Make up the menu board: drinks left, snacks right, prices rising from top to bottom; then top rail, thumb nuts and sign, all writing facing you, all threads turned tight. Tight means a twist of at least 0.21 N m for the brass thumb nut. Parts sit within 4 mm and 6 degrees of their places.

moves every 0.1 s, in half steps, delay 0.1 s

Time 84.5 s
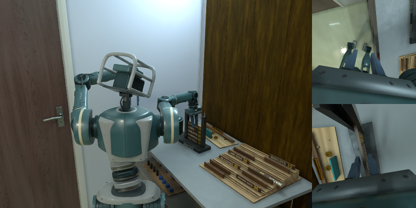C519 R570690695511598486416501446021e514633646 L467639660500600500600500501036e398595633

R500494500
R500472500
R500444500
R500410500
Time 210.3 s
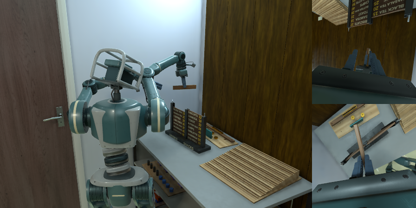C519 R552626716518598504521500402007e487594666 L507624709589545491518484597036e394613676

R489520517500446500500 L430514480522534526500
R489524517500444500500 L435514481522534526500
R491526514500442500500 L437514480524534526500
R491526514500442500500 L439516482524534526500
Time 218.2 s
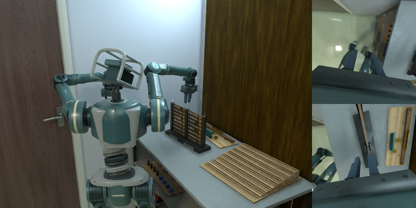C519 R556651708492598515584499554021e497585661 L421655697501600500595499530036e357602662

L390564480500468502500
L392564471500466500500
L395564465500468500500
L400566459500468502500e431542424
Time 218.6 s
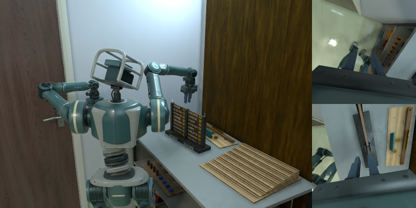C519 R556651708492598515584499554021e497585661 L397670692501600500585499552036e337611649

L402568451498466502500e436544415
L407568444500466500500e445552409
L411570437500464500500
L417570433500464500500
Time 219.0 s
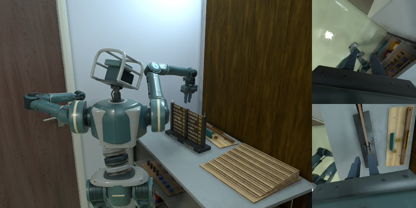C519 R556651708492598515584499554021e497585661 L375685680501600501569499573036e323622631

L424570428500464502500
L430574420498464502500
L439574414498464500500
L445574413500462500500
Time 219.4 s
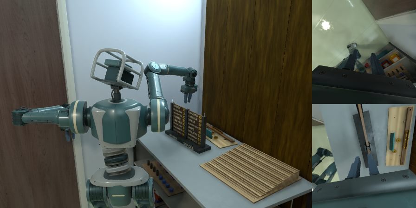C519 R556651708492598515584499554021e497585662 L359702664501600500546499589036e316636606

L455578409500460502500
L462578406500460502500e524506399
L473574410500462500500e523484416
L483568418500466500500e518470447
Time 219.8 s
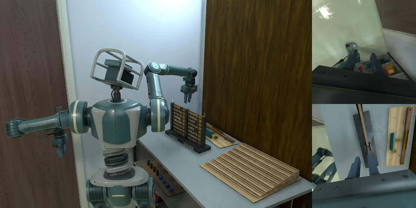C519 R556651708492598515584499554021e497585661 L349719644500600501517499599036e319642580

L491554437500474500500e508466472
L495536456500482500500e502474489
L498518478e502484498
hold
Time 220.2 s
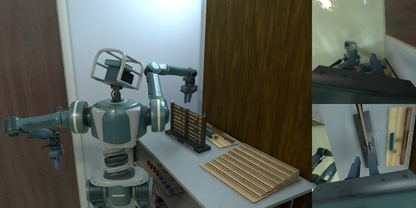C519 R556651708492598515584499554021e497585661 L347730631500600501499499600036e322635572

hold
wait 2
R502500498
R503500495 B501500501
R505498493 B502501502
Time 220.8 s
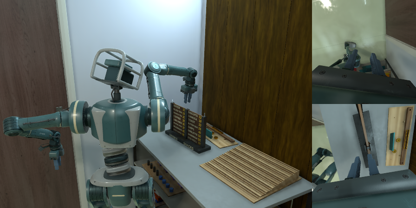C519 R556651707492598515584499554021e497585662 L347730631500600501499499600036e322635572

R506500491 B504501502
R508500488500502500500 B504501503
R509500486 L500500500 B505501503
R510500482500502500500 B506502504
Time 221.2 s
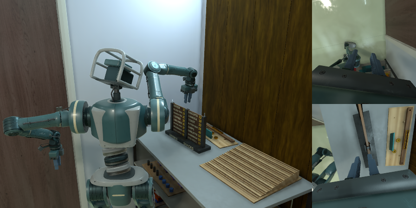C519 R556651708492598515584499554021e496584663 L346730632500600501498499600036e321635572

R512500481 B507502505
R514500479498502500500 B507503506
R515500474498504500500 B508503506
R515500472 B509503506
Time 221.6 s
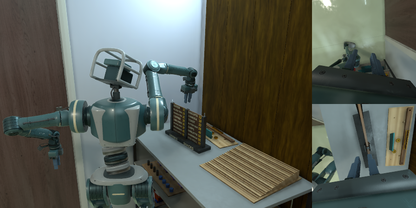C519 R556651708492599515584499554021e495583665 L345730633500600501497499600036e321635573

R517500472500502500500 B510502506
R520500469500504500500e512486487 B511503507
R520500467 B511503508
R519498465500502500500 B511504509
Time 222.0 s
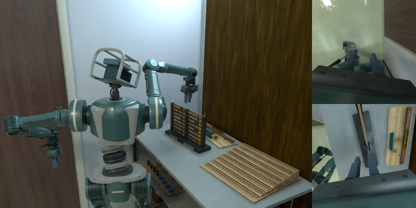C519 R557651708491599515584499554021e494581669 L343730635500600501495499600036e320635575

R521500463500504500500 B512504509
R523500463500504500500 B513504509
R524500460500504500500 B514504509
R524500460500504500500 B514504510
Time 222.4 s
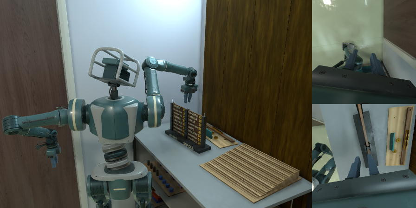C519 R556651708491598515584499554021e492578674 L339730638500600501492499600036e318635577

R526500458500504498500 B514504510
R526500456500504498500 B515505510
R526498456500504500500 B515505511
R527498454500504500500 B515505511
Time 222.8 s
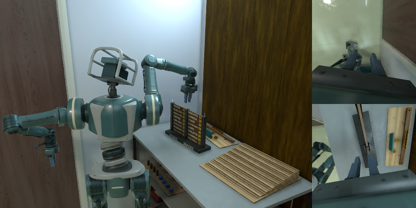C519 R556651708492598515584498554021e491576679 L336730640500600501489499599036e317635579

R528500456500504500500 B515505511
R529500453500504500500 B516505511
R527500454500506500500 B516505511
R529500451 B517505512
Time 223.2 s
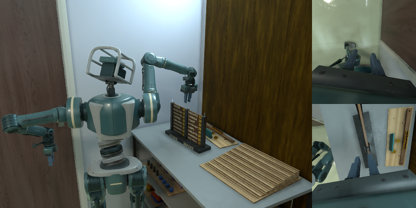C519 R556651708491598516584499554021e491573684 L332730643500600501486499599036e315635581

R529500451498504500500 B516505512
R529500453498504500500 B516505512
R527500454500506500500 B516505511
R529498451 B516505511
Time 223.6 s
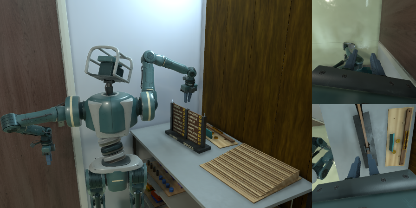C519 R556651709491598515584499554021e490571690 L328730646500600501482499598036e313635583

R527500454500504498500 B516504511
R528500456500504498500 B516504511
R528500456500504500500 B515505511
R528500456500504500500 B515505511
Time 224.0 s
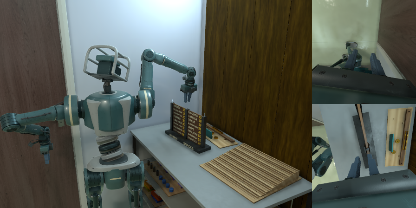C519 R556651709492598515584499554021e490569696 L324730649500600501479499598036e311635586

R526498456500504500500 B515505510
R524498460500504500500 B514504510
R525500462498504500500 B513504510
R524500460498504500500 B513504509
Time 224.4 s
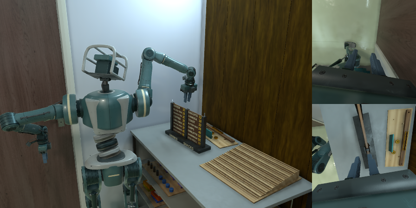C519 R555651709491598516584499555021e491568702 L319730651500600501475499597036e308635588

R523500461500504500500 B513504509
R521500465500504498500 B513504509
R520500467500504498500 B512504508
R520500467 B511503508
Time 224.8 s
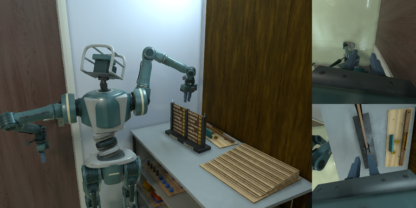C519 R555651709491598515584499554021e491567705 L316730653500600501473499596036e307635589

R518500470500502500500 B510503507
R517500472500504500500 B509503507
R515500474 B509503506
R516500476500502500500 B508502506
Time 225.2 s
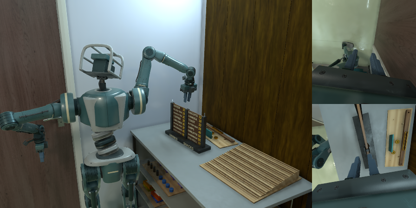C519 R555651710492598515584499554021e491567707 L313730654500600501470499596036e306635591

R514500479 B507502505
R512500481500502500500 B507502505
R509500484 B506502504
R507500486 B505501503
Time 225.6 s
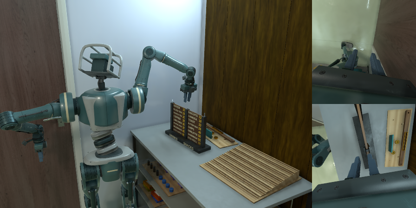C519 R555651710491598515584499554021e491567709 L311730655500600501469499595036e305635592

R508500488 B504501502
R506500491500502500500 B503501502
hold
R502500498 B501500501
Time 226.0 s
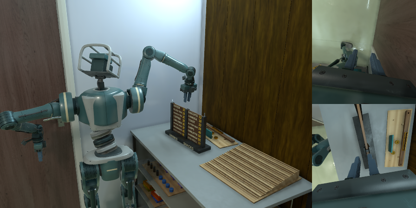C519 R555651710492598515584499554021e491567710 L310730656500600501468499595036e304635592

hold
hold
hold
R502474502e491506518
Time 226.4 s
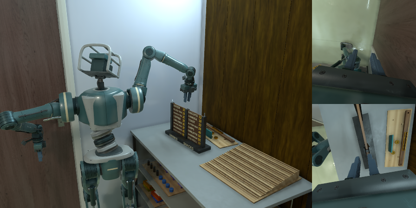C519 R555651710492598515584499554021e491567711 L310730656500600501468499595036e304635592

R513454505502500498518e489514537
R552464522508502488500e513526544
R591488536512506479500e542528524
R616504546515506474500e559534518
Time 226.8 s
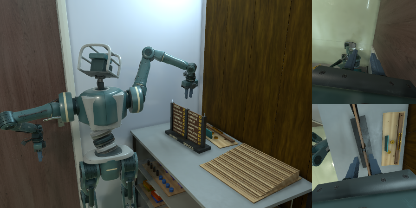C519 R563644713498598519584492553037e494571718 L309730656500600501468499595036e304635592

R622514548515506474500e567540517
R620538545514508477500
R608566537510508482500
R589592527506508489500
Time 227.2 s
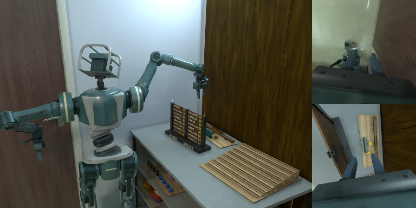C519 R586648722514595527584474548039e506578720 L310730656500600501468499595036e304635592

R569610518503508493500
R558620515501508496500
R553620511502506498500
R551620512502506500500
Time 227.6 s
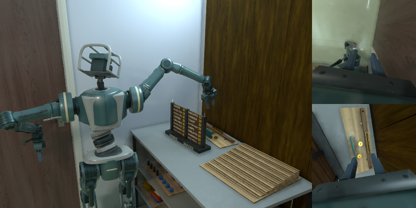C519 R602671727521593529585468543039e521591719 L310730656500600501468499595036e304635592

R550622514500506500500
R542614518500506498500
R533602520
R522578518
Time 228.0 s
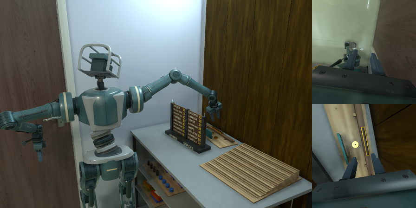C519 R613697730522593528586468539039e534610717 L310730656500600501468499595036e304635592

R513554516
R506528509
hold
hold
